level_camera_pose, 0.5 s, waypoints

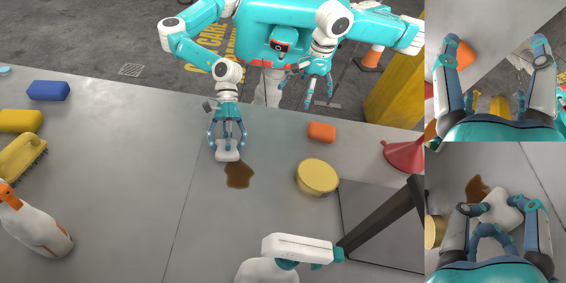R 72 570 476, 3 68 -74, -3 74 67, 0, tips 0 -20 123, 33 0 124, 0 -17 79, -33 0 124. L 307 476 630, 0 100 0, -98 0 19, 126, tips 0 73 123, 73 0 123, 0 -73 123, -73 0 123. Camera 595, 4 76 65, 100 -5 0
R518642369503568426497574567000t500500500i500500500m500500500r500500500 L577619407500600500402500519126t500500500i500500500m500500500r500500500

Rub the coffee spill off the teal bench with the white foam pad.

R533645364503567426498574567000i496500499m500500501r504500499
